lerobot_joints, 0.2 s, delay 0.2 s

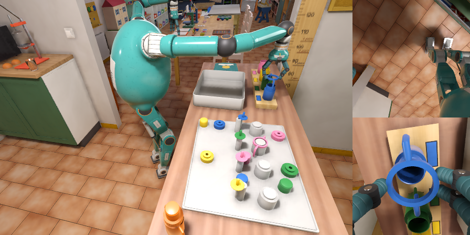R joints 84 63 -58 46 -96 97 40, 579 -474 995, 0 -2 -100, -77 64 -1, 52, tips 0 -34 145, 12 34 146, -12 35 147. L joints 95 101 -63 125 -65 96 -41, 329 331 1098, 0 0 -100, 0 -100 0, 126, tips 0 75 145, 12 -74 147, -12 -74 147. Torso joints 475. Base. Camera -217 -1182 1475, 25 75 -61, 93 -36 -6
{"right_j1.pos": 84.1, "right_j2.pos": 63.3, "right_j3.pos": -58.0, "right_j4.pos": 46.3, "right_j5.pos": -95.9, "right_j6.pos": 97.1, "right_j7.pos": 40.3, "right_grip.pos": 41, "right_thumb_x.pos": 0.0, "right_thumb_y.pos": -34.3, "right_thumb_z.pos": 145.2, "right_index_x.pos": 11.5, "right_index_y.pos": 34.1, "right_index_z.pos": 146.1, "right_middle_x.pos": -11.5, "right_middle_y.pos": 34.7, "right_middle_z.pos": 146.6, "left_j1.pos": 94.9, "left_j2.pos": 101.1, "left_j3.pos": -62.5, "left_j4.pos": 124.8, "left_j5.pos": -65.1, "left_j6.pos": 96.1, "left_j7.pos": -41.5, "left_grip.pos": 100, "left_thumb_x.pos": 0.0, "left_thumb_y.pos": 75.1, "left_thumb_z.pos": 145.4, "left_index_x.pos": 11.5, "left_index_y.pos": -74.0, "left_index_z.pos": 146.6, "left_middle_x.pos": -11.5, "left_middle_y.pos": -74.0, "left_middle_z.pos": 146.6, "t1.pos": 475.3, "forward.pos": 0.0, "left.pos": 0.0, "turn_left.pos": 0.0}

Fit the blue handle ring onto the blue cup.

{"right_j1.pos": 81.1, "right_j2.pos": 62.3, "right_j3.pos": -58.2, "right_j4.pos": 46.7, "right_j5.pos": -96.0, "right_j6.pos": 93.7, "right_j7.pos": 41.1, "right_grip.pos": 29, "right_thumb_x.pos": 0.0, "right_thumb_y.pos": -21.1, "right_thumb_z.pos": 143.1, "right_index_x.pos": 11.5, "right_index_y.pos": 24.3, "right_index_z.pos": 144.6, "right_middle_x.pos": -11.5, "right_middle_y.pos": 23.6, "right_middle_z.pos": 144.9, "left_j1.pos": 94.9, "left_j2.pos": 101.1, "left_j3.pos": -62.5, "left_j4.pos": 124.8, "left_j5.pos": -65.0, "left_j6.pos": 96.1, "left_j7.pos": -41.5, "left_grip.pos": 100, "left_thumb_x.pos": 0.0, "left_thumb_y.pos": 75.1, "left_thumb_z.pos": 145.4, "left_index_x.pos": 11.5, "left_index_y.pos": -74.0, "left_index_z.pos": 146.6, "left_middle_x.pos": -11.5, "left_middle_y.pos": -74.0, "left_middle_z.pos": 146.6, "t1.pos": 475.3, "forward.pos": 0.0, "left.pos": -0.1, "turn_left.pos": 0.0}
